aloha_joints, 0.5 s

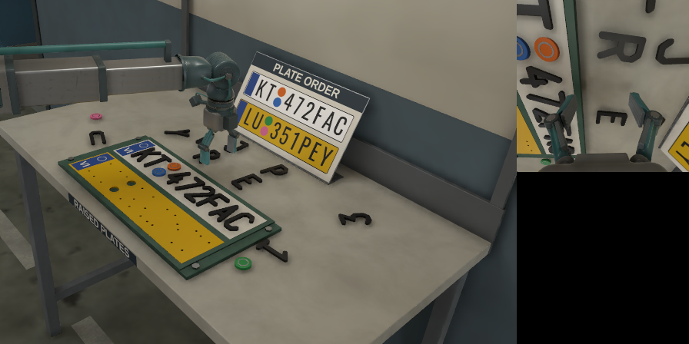R joints 19 89 151 150 0 -89 -114, 770 -246 42, 0 -1 -100, 100 9 0, 83. Torso joints 663. Camera -6 -1157 710, 61 60 -51, 73 -68 7
[0.328, 1.553, 0.151, 0.150, -0.006, -1.551, -1.989, 0.86, 0.663]

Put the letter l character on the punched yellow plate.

[0.145, 1.551, 0.169, 0.168, -0.002, -1.550, -1.865, 0.86, 0.663]
